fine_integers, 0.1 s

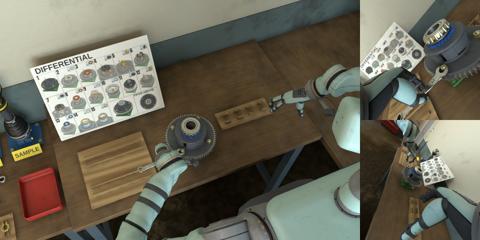R 378 -159 216, 0 0 -100, 58 82 0, 81, tips 13 -8 104, 18 86 105, 4 86 105. L 425 258 92, 4 2 -100, -100 -3 -4, 10, tips 12 -28 104, 17 -51 105, 4 -51 105. Base. Camera -74 382 1180, 49 -18 -85, -37 -93 -1
37844,-15921,21564,9546,29917,47,8060,1304,-763,10407,1786,8607,10529,390,8647,10541,42494,25780,9202,-22295,21558,-279,968,1241,-2835,10435,1704,-5074,10510,380,-5051,10527,0,0,0

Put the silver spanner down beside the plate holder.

37845,-15932,21563,9547,29916,31,8009,1311,-733,10468,1779,8605,10543,393,8666,10539,42309,26311,9258,-22301,21563,-285,0,1306,-3730,10168,1743,-4599,10382,387,-4760,10413,-17,-13,-1
